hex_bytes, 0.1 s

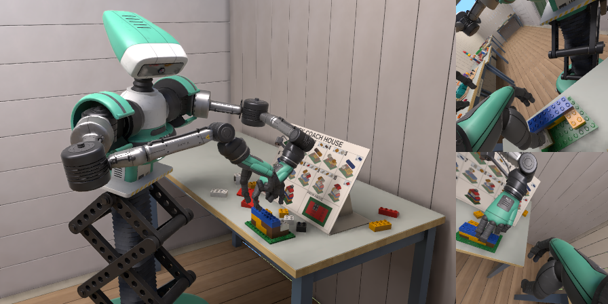R 78 465 1085, 1 100 1, 97 -1 23, 44, tips 15 17 124, 24 77 125, 6 77 125, -10 40 66, -22 39 60. L 124 558 1254, 1 100 2, 90 -1 43, 66, tips 14 -6 124, 24 -87 126, 6 -87 125, -10 -41 61, -22 -40 56. Base. Camera 1426, 0 30 96, 100 1 0

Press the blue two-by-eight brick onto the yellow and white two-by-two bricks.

80080080080080080089580080080080080080080080080080080080080080080091A8727B880C7F684502080183F7F48007D37FB8017C48018017FB80C800800800800800800
